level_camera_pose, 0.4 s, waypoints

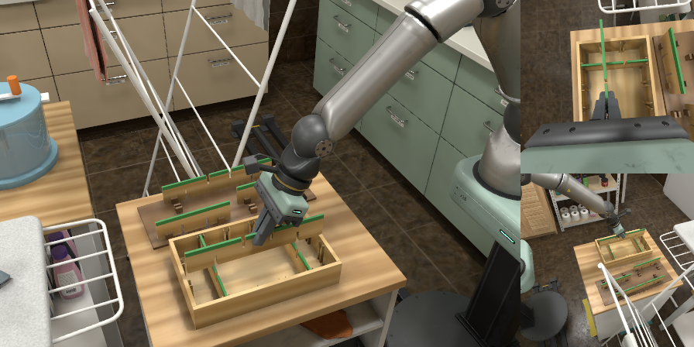R -1 670 668, -42 89 -17, -38 0 93, 3. Camera 787, 0 61 79, 100 0 0
R500668417458589483462500593003

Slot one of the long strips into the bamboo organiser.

R500669415458589483462500593000
